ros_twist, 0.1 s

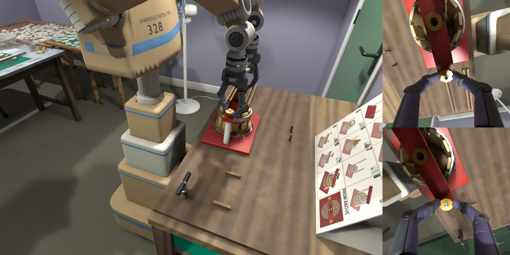R 413 -158 985, -1 0 -100, 87 -49 -1, 20, tips 0 -18 145, 0 18 145. L 413 41 985, 0 -1 -100, -99 17 0, 20, tips 0 19 145, 0 -18 146. Base. Camera 537 -786 1394, -30 73 -61, 92 38 0

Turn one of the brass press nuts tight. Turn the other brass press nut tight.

right_twist: {linear: {x: 0.000, y: 0.000, z: 0.000}, angular: {x: 0.00, y: 0.00, z: 0.00}}
right_gripper: {position: 0.004}
right_thumb: {thumb_x: 0.000, thumb_y: 0.029, thumb_z: -0.016}
right_index: {index_x: 0.000, index_y: -0.025, index_z: -0.017}
left_twist: {linear: {x: 0.000, y: 0.000, z: 0.000}, angular: {x: 0.00, y: 0.00, z: 0.00}}
left_gripper: {position: 0.004}
left_thumb: {thumb_x: 0.000, thumb_y: -0.020, thumb_z: 0.002}
left_index: {index_x: 0.000, index_y: 0.000, index_z: 0.000}
cmd_vel: {linear: {x: 0.000, y: 0.000}, angular: {z: 0.00}}
